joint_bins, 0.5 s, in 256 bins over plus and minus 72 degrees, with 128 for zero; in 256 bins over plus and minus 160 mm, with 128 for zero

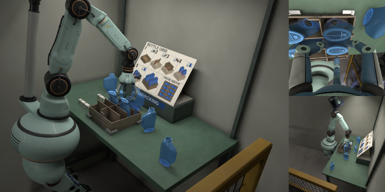R joints 19 3 126 -6 47 105, 301 -142 152, -10 -10 -99, -50 -86 14, 56, tips 0 -36 146, 31 18 147, -31 18 147. Torso joints 268. Base. Camera -571 -1144 805, 64 63 -43, 73 -68 10

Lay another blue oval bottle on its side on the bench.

128 122 122 129 141 126 101 128 128 128 128 128 128 128 128 128 128 128 128 128
